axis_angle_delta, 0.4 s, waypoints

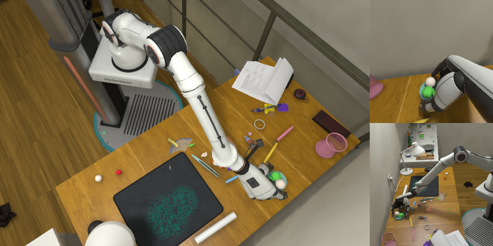R 774 -437 773, 63 35 -70, 48 -88 0, 62, tips 21 9 177, 21 123 178, 9 62 105, -14 57 94, -31 55 84. Camera 437 -703 1759, -7 42 -91, 99 17 0

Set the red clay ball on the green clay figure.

position: -0.8 -0.3 1.8; rotation: -0.12 -0.08 -0.99 0.5; gripper: 4.7; thumb: 0.0 1.1 0.0; index: 0.0 -1.1 0.0; middle: 0.0 0.0 0.0; ring: 0.0 0.0 0.0; little: 0.0 0.0 0.0
